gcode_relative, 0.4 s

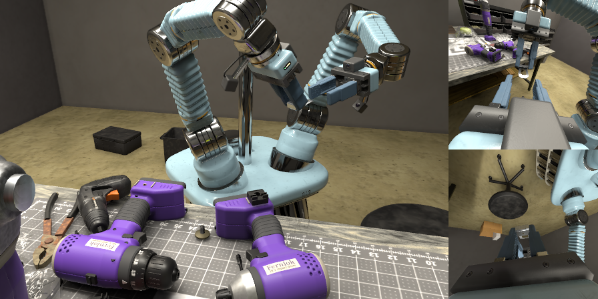R 449 -189 145, -2 61 -79, -100 -4 0, 25. L 446 -108 145, 3 -98 -21, -100 -3 0, 45. Camera 1037 -686 366, -80 45 -40, 49 87 -1

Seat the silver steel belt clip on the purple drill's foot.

T1 G91 G1 X-0.4 Y0.4 Z-0.3 A0.0 B0.0 C0.0 S0.2
T2 G91 G1 X0.5 Y-13.1 Z-2.4
